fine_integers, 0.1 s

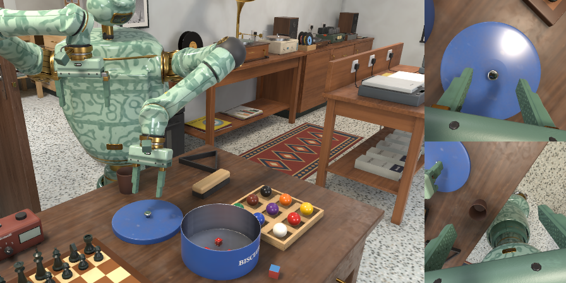R 445 -6 327, 0 0 -100, 0 -100 0, 110. L 545 165 104, 30 -11 -95, -29 -96 1, 59. Camera 1443 287 623, -92 5 -38, 5 100 2
44512,-595,32676,31409,2,-29,11000,54467,16457,10418,30091,-4469,4853,5916

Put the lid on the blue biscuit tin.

44450,-574,32741,31412,-1,-14,11000,54798,16078,8345,29954,-4626,5234,5916
